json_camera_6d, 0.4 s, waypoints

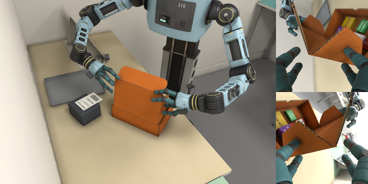R -109 -35 1046, 75 65 -7, 17 -30 -94, 84, tips 19 -50 131, 19 50 131, -19 50 131, -19 -50 131. L 96 45 963, -82 3 57, 49 56 67, 84, tips 18 50 131, 19 -50 131, -19 -50 131, -19 50 131. Base. Camera 858, 3 -76 -65
{"right": {"position": [-0.109, -0.035, 1.046], "rotation": [0.636, -0.693, 0.340, 0.172, -0.302, -0.938], "gripper": 0.084, "thumb": [0.019, -0.050, 0.131], "index": [0.019, 0.050, 0.131], "middle": [-0.019, 0.050, 0.131], "ring": [-0.019, -0.050, 0.131]}, "left": {"position": [0.096, 0.045, 0.963], "rotation": [0.303, -0.825, 0.477, 0.485, 0.564, 0.668], "gripper": 0.084, "thumb": [0.018, 0.050, 0.131], "index": [0.019, -0.050, 0.131], "middle": [-0.019, -0.050, 0.131], "ring": [-0.019, 0.050, 0.131]}, "base": [0.000, 0.000, 0.000]}

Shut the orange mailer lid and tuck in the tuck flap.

{"right": {"position": [-0.085, -0.047, 1.089], "rotation": [0.656, -0.443, 0.610, 0.299, -0.590, -0.750], "gripper": 0.084, "thumb": [0.019, -0.050, 0.131], "index": [0.019, 0.050, 0.131], "middle": [-0.019, 0.050, 0.131], "ring": [-0.019, -0.050, 0.131]}, "left": {"position": [0.117, 0.032, 1.008], "rotation": [0.312, -0.579, 0.753, 0.268, 0.814, 0.515], "gripper": 0.084, "thumb": [0.018, 0.050, 0.131], "index": [0.019, -0.050, 0.131], "middle": [-0.019, -0.050, 0.131], "ring": [-0.019, 0.050, 0.131]}, "base": [0.000, 0.000, 0.000]}
